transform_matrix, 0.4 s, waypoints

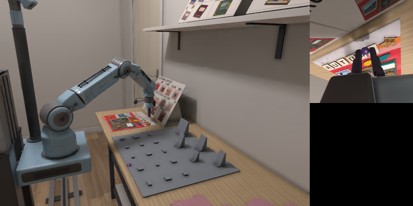R 622 317 48, 0 -1 -100, -26 -97 1, 18. Base. Camera 114 -1023 541, 37 89 -28, 93 -38 0
matrix: 0.966 -0.258 -0.004 0.622 -0.258 -0.966 -0.008 0.317 -0.002 0.009 -1.000 0.048; gripper: 0.018
base: 0.000 0.000 0.000

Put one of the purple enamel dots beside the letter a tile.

matrix: 0.966 -0.258 -0.004 0.622 -0.258 -0.966 -0.008 0.316 -0.002 0.009 -1.000 0.048; gripper: 0.009
base: 0.000 0.032 0.000
